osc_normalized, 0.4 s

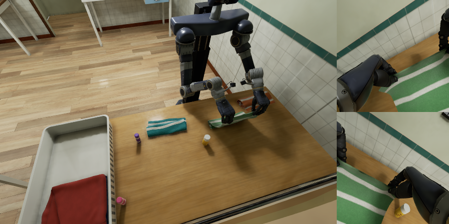R 598 -95 986, 29 18 -94, 95 4 30, 0, tips 15 40 125, 23 51 126, 6 54 127, -12 47 122, -28 49 109. L 592 82 985, 29 -16 -94, -96 -4 -29, 0, tips 14 -38 125, 21 -52 126, 2 -52 126, -13 -47 122, -28 -49 110. Base. Camera 976 -564 1733, -58 15 -80, 27 96 -1

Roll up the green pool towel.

[0.096, -0.003, -0.116, -0.002, 0.045, 0.002, 0.99, 0.000, 0.000, 0.000, 0.000, 0.000, 0.000, 0.000, 0.000, 0.000, 0.000, 0.000, 0.000, 0.000, 0.000, 0.000, 0.092, -0.002, -0.117, -0.004, 0.050, -0.002, 1.00, 0.000, 0.000, 0.000, 0.000, 0.000, 0.000, 0.000, 0.000, 0.000, 0.000, 0.000, 0.000, 0.000, 0.000, 0.000, 0.000, 0.000, 0.000]
